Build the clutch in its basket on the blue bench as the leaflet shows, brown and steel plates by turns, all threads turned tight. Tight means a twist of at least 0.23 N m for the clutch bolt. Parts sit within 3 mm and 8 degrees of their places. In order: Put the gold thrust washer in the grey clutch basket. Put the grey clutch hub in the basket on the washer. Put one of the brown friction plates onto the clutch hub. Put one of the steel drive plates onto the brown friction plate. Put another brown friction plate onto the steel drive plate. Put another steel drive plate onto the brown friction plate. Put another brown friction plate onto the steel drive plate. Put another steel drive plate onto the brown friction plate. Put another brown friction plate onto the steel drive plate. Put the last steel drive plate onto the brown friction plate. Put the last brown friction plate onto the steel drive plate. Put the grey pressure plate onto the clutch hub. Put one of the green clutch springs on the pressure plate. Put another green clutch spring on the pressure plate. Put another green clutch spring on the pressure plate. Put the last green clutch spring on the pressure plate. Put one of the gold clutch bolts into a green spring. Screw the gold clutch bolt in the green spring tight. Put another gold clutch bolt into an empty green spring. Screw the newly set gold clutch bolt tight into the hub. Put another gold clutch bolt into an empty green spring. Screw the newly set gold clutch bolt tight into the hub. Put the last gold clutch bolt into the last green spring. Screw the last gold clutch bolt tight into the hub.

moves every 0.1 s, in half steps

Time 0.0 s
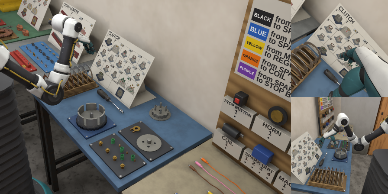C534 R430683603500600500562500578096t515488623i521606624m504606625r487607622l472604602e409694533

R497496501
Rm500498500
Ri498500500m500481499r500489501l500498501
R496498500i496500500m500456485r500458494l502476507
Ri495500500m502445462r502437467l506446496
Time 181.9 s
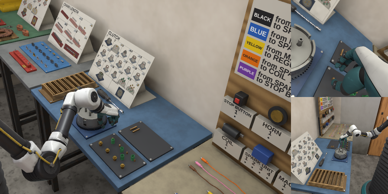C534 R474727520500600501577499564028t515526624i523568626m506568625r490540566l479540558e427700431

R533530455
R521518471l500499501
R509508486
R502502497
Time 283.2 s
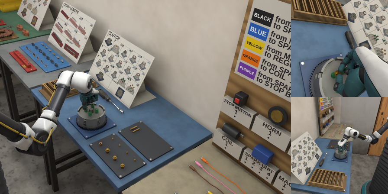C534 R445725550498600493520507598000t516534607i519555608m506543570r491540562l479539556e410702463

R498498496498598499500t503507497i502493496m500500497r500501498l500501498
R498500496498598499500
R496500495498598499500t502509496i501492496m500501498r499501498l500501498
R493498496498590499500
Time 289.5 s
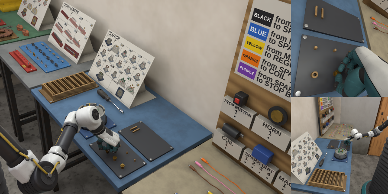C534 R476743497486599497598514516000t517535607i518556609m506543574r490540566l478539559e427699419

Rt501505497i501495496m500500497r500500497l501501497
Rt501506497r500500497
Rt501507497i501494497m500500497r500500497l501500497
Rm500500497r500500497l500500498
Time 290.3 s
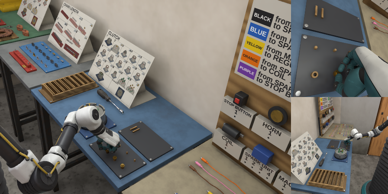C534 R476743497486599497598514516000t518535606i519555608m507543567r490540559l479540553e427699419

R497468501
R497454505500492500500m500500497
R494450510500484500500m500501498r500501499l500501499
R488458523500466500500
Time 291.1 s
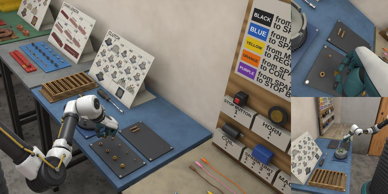C534 R471730506489599491578514561000t518535606i519555608m507545563r490542556l478541551e435693419

R475474550500422500500
R474474552500424500500
R472472551499424502500
R472472551499422502500
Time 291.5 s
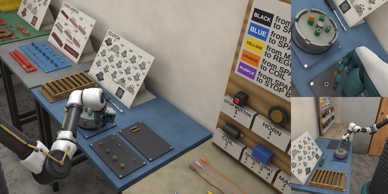C534 R466725517496599486533515593000t518535606i519555608m507545562r490542556l478541551e438692427

R474474548500424500500
R473474549502424501500
R472476548500424500500
R470482547500424500500
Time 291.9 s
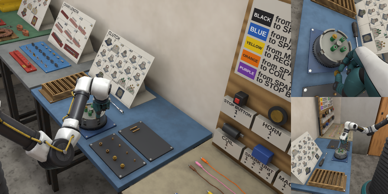C534 R461720527503599485478515596000t518535606i519555608m507545562r490542556l478541551e436692442

R467490545500424500500
R464496546500424500500
R464498546500424500500
R466500542501430498500
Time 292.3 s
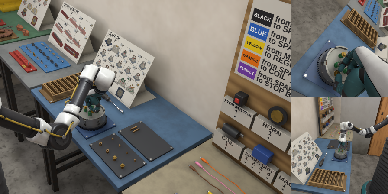C534 R455719537510599489431515570000t518535606i519555608m507545562r490542556l478541551e430690463

R469500535501438498500
R476504523498456499500
R485508512498474499500
R493508503501488498500
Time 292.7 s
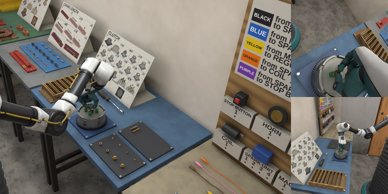C534 R450721543514599493411516543000t518535606i519555608m507545562r490542556l478541551e424687475

hold
hold
R498496499
hold
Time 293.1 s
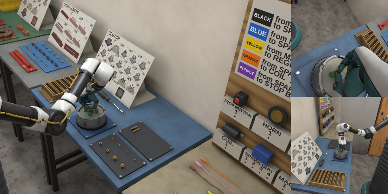C534 R450722543514599494411516542000t518535606i519555608m507545562r490542556l478541551e424687475

R497498501494502501500
R499500502490502505500
R499500502487500506500
R499498502485500505500
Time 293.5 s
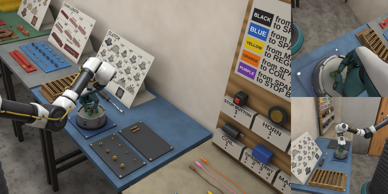C534 R450722543511599487410516541000t518535606i519555608m507545562r490542556l478541551e424684479

R497500501
R496500500
R497502498
R498502499
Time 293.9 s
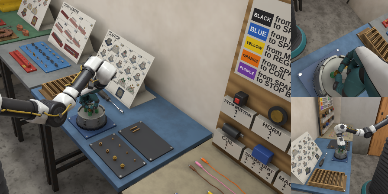C534 R450723544510598483410516541000t518535606i519555608m507545562r490542556l478541551e423682481

hold
Rt500507497i501494497r500501500
Ri501496499
Rt499499502i500500502m500499506r500499504l501499504
Rt500502502m500498512r500497510l501498508
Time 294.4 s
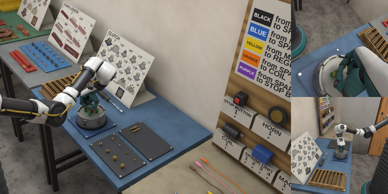C534 R450724544510598483410517541000t518539605i520551606m507545564r490542557l478541552e423682482

R498498496t500503501
Rt500504501
R497504498t500501499i500498499
Rt501503498i501495498m500500498r500501498l500500499
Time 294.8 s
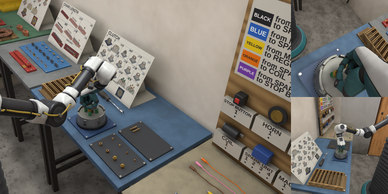C534 R450723544511598484410517541000t517540606i519552608m507543574r490540566l479539559e423682482

R497506498t501506496i501493496m500500497r500500497l500500497
Rm500500497
Rm500500497r500500497l501501498
Rm500500497r500500497l501501498
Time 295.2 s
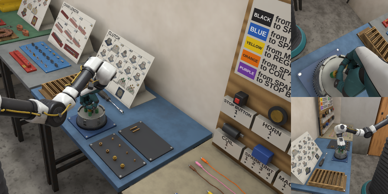C534 R450724544511598484410517541000t518540605i519550606m507543571r490540563l479540556e423682482

R499502497499508502500t501509496i502492496m500500497l501501498
R499500497500530500500t501510495i502491495m500500497r500500497l500500498
R502500497500556500500m500500497l500500498
R504500498500582500500m500500497r500501497l500500498
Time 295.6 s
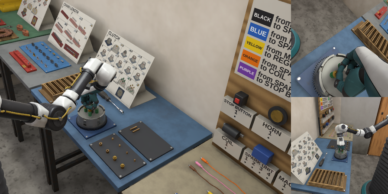C534 R450724544507598482421516559000t518540606i519550607m507543567r490540559l479540554e424685477

R505502496500602500500m500500497l500501498
R504502493500610500500m500501498r500501498
R505500492500610500500m500501498r500501499l500501499
R504502493500612500500m500501499r500501499
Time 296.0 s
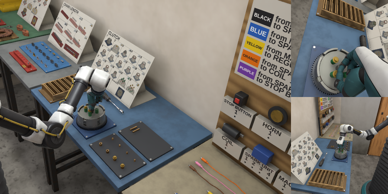C534 R452724543492598482482517597000t518540606i519550607m507544563r490541557l478542552e424695463

R502502494500612500500r500501499
R499502490500612500500r500501499
R499502490498612499500r500502499
R498502489498610499500
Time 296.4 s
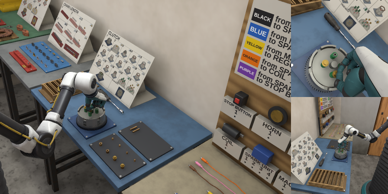C534 R452724542481598493558517580000t518540606i519550607m507545563r490543556l478542551e414702460

R495502490498610499500
R494502491498612499500
R493500493498612499500
R490502494498612499500
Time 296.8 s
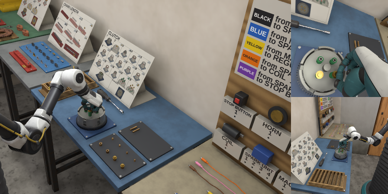C534 R452724541482598508598517514000t518540606i519550607m507545563r490543556l478542551e401703468

R490500494498602499500
R490500496498582499500
R492500497498556499500i502492495r499500501
R494500498498528499500t501503498i501498498m500499503r500498503l501499502
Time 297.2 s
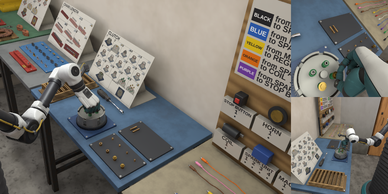C534 R451724541490598517589516457000t517540606i519550607m507545563r490543556l478542551e397699477

Rt500495501i499507500m499499508r500498507l500499503
Rt500492501i498511501m499499506r500498505l500498504
R496498500m500500506r500499503l500499503
Rt500492502m500500502r500500502
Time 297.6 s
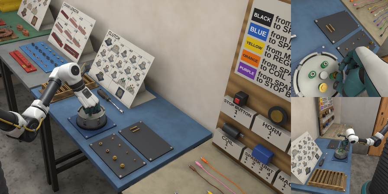C534 R451724541491598517587516453001t518536605i518560607m506543570r490541562l478540555e397699477

Rt500494502m500500502r500500502l500500502
R496498502496486502500t500495502m500500502r500500502
R495500508487450506500r500500502l500500502
R496500510481416504500t500501500m500500502r500500502
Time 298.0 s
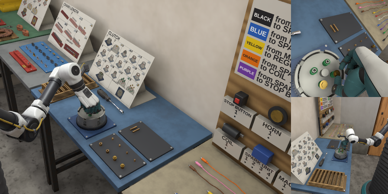C534 R450724541487599511593516467008t517529607i518562608m506543573r490541564l478540558e397699477

R498498506488394500500l501500501
R499496502498384496500t500502499r500499501l501500501
R500494500502380497500
R499496502503378495500t500501500l500499501
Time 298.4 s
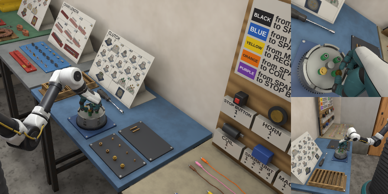C534 R450725542486599493589515544006t517531606i518562608m506543574r490540566l479540559e401703468

R498496503505378496500
R496496502506378499500
R496496502504380500500
R496496502504382500500
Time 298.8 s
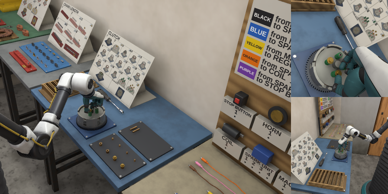C534 R451725543497599488522512597006t518532607i518562608m506543574r490540566l478539560e415702459

R494494501506384502500
R494494501505384503500t500505500i501495500
R496496500505384503500
R496496500504386505500t500502500i501495500
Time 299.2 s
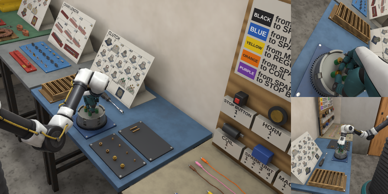C534 R451725543506600492442509581003t518534607i518559608m506543574r490540566l478539560e426694463

R494496498504398505500t500500498i500498498
R493496500502418504500t500504497i501493496m500500498r500501498l501501498
R496496500501464503500t501509495i502491494m500500497r500500497
R497496498499514502500t501510495i502490494m500500497r500500497l501500497
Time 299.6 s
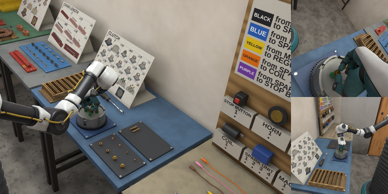C534 R450724544506600498408506539000t518535606i519555606m506543572r490540564l479540558e426685474

R500498496498562499500t500510496i501493497m500500497r500500497l500500498
R500498496498594499500t501510495i501492496m500500497r500500497l500500498
R500498496500612500500m500500497r500500497l501500498
R498498496500616500500t501511494i502491495m500500497r500500497l501501498
